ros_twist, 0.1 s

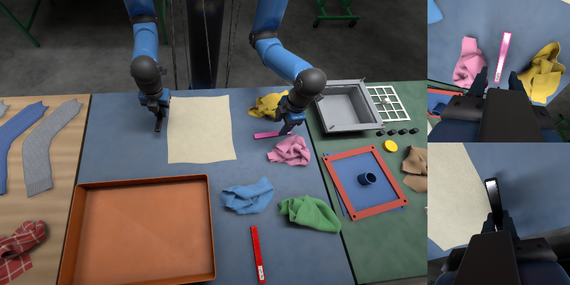R 350 -158 62, 0 -1 -100, -7 -100 1, 21. L 405 293 85, 6 1 -100, -98 -18 -6, 49. Base. Camera 738 10 704, -39 5 -92, 0 100 6

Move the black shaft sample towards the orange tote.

right_twist: {linear: {x: 0.033, y: 0.067, z: -0.001}, angular: {x: 0.03, y: -0.02, z: -0.65}}
right_gripper: {position: 0.000}
left_twist: {linear: {x: -0.003, y: -0.009, z: -0.031}, angular: {x: -0.01, y: 0.09, z: 0.00}}
left_gripper: {position: 0.049}
cmd_vel: {linear: {x: 0.000, y: 0.000}, angular: {z: 0.00}}
